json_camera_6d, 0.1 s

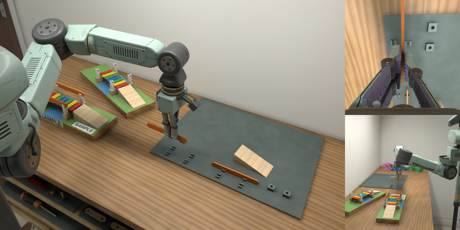R -1 49 939, -1 80 60, 54 -50 68, 3. Base. Camera 693, 2 -80 -60
{"arm": {"position": [-0.001, 0.049, 0.939], "rotation": [-0.844, -0.329, 0.423, 0.535, -0.498, 0.682], "gripper": 0.003}, "base": [0.000, 0.000, 0.000]}

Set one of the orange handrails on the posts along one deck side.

{"arm": {"position": [-0.034, 0.013, 0.965], "rotation": [-0.819, -0.359, 0.448, 0.574, -0.479, 0.665], "gripper": 0.000}, "base": [0.000, 0.000, 0.000]}
